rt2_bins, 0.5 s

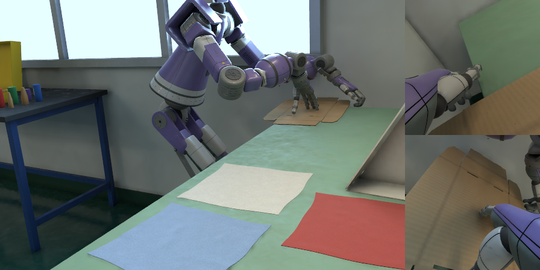R 449 -76 816, -6 -20 -98, 30 93 -21, 96, tips 15 -6 124, 24 133 108, 5 151 105, -19 130 110. L 616 112 787, -1 -14 -99, -100 7 0, 0, tips 65 -96 80, 23 -80 105, 5 -84 111, -14 -79 106. Base. Camera 754 -1840 1228, -37 89 -27, 93 37 -8

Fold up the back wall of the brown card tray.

0 128 128 129 128 128 128 0 128 128 128 128 128 129 125 129 126 139 133 126 106 129 120 128 128 128 255 128 128 128 128 128 128 128 128 128 128 128 128 128 128 128
